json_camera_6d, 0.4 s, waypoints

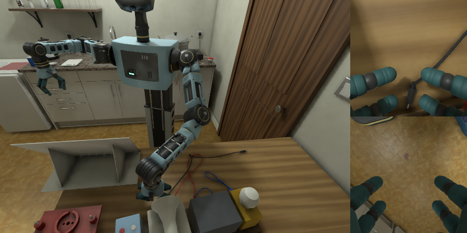R -693 -155 902, -2 79 61, -49 52 -70, 64, tips 19 -40 131, 19 40 131, -19 40 131, -19 -39 131. L -84 333 654, -1 72 69, 100 2 -1, 24, tips 19 20 109, 19 -20 109, -19 -20 109, -19 20 109. Base. Camera 697, 2 -79 -61
{"right": {"position": [-0.693, -0.155, 0.902], "rotation": [0.871, 0.314, -0.377, -0.490, 0.522, -0.698], "gripper": 0.064, "thumb": [0.019, -0.040, 0.131], "index": [0.019, 0.040, 0.131], "middle": [-0.019, 0.040, 0.131], "ring": [-0.019, -0.039, 0.131]}, "left": {"position": [-0.084, 0.333, 0.654], "rotation": [0.025, -0.693, 0.720, 1.000, 0.025, -0.010], "gripper": 0.024, "thumb": [0.019, 0.020, 0.109], "index": [0.019, -0.020, 0.109], "middle": [-0.019, -0.020, 0.109], "ring": [-0.019, 0.020, 0.109]}, "base": [0.000, 0.000, 0.000]}

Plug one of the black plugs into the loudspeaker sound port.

{"right": {"position": [-0.693, -0.155, 0.901], "rotation": [0.871, 0.314, -0.377, -0.490, 0.522, -0.698], "gripper": 0.064, "thumb": [0.019, -0.040, 0.131], "index": [0.019, 0.040, 0.132], "middle": [-0.019, 0.041, 0.131], "ring": [-0.019, -0.040, 0.131]}, "left": {"position": [-0.083, 0.365, 0.680], "rotation": [0.024, -0.693, 0.721, 1.000, 0.024, -0.010], "gripper": 0.024, "thumb": [0.019, 0.020, 0.109], "index": [0.019, -0.020, 0.109], "middle": [-0.019, -0.020, 0.109], "ring": [-0.019, 0.020, 0.109]}, "base": [0.000, 0.000, 0.000]}
